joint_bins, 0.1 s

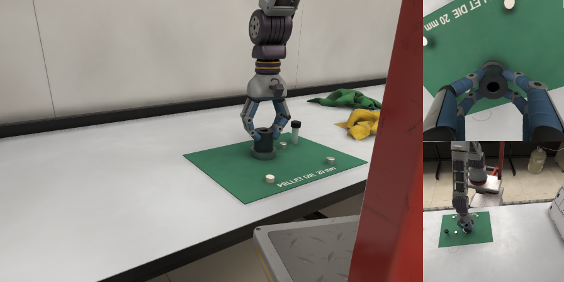R joints -7 33 115 0 31 -82, 793 64 64, 0 0 -100, 0 100 0, 28, tips 21 -21 145, 18 22 146, -18 22 146, -18 -23 146. Torso joints 356. Base. Camera 113 318 298, 93 -16 -34, -17 -99 0

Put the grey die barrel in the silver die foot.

128 128 128 128 128 128 26 128 122 132 128 136 135 128 136 135 128 120 136 128 128 128 128
